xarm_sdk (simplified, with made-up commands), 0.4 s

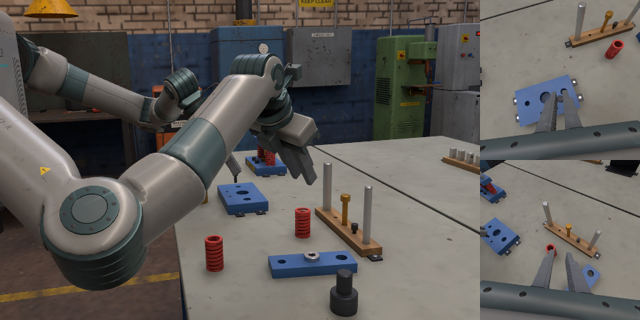R 695 -210 168, 47 44 -77, 51 -84 -17, 26. L 617 85 111, 49 -10 -86, -18 -98 1, 13. Base. Camera 406 -967 398, 20 95 -24, 98 -22 -3
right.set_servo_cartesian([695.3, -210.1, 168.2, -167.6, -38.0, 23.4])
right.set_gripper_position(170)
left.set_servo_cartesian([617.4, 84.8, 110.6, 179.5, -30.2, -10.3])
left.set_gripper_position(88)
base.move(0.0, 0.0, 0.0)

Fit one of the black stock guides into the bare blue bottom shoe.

right.set_servo_cartesian([785.7, -199.5, 98.6, -177.7, -29.3, 19.3])
left.set_servo_cartesian([606.3, 150.4, 79.4, 179.6, -30.0, -9.6])
left.set_gripper_position(0)
base.move(0.0, -0.1, 0.0)
